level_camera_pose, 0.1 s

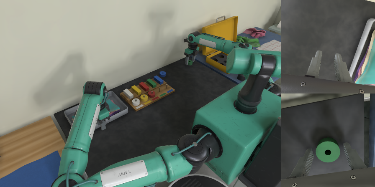R 387 878 1396, 0 100 0, 80 0 59, 63. L -181 732 625, 0 100 1, -60 -1 80, 26. Base. Camera 1748, 0 65 76, 100 0 0
R597720599500600500580500559063 L455683406500600501440499580026 B500500500

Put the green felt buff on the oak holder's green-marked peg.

hold
